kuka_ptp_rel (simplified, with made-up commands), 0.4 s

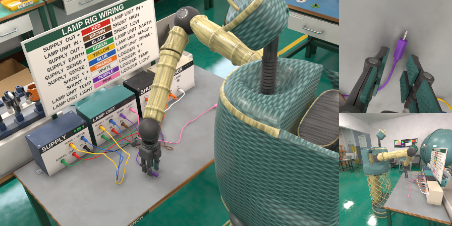R joints 101 19 53 123 -108 -58 -69, 532 30 815, 12 0 -99, 5 100 0, 30. Torso joints 695. Base. Camera -321 911 2064, 50 -61 -62, -81 -58 -8

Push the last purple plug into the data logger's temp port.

PTP_REL {A1 -0.89, A2 -0.25, A3 -0.37, A4 -0.67, A5 -0.87, A6 0.26, A7 0.15}
SET_torso({t1 -0.9})
